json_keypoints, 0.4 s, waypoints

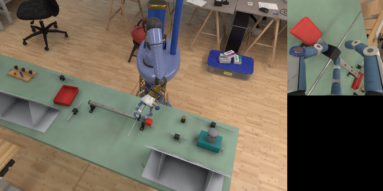R 607 -49 93, 54 -45 -71, -7 -86 50, 44, tips 0 -26 143, 29 16 147, -23 19 152. Base. Camera 1473 51 1249, -67 -6 -74, -10 100 1
{"arm": {"points": [541.4, 5.6, 178.2, 608.7, -21.1, 77.4, 604.3, -76.1, 109.1], "thumb": [0.0, -26.1, 142.6], "index": [29.3, 16.5, 147.1], "middle": [-22.7, 19.1, 151.6]}, "base": [0.0, 0.0, 0.000]}

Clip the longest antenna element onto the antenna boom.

{"arm": {"points": [537.5, -0.7, 174.9, 609.2, -16.8, 72.7, 603.8, -83.7, 107.4], "thumb": [0.0, -43.9, 148.0], "index": [29.6, 16.5, 147.0], "middle": [-22.0, 19.4, 151.8]}, "base": [0.0, -0.2, 0.000]}
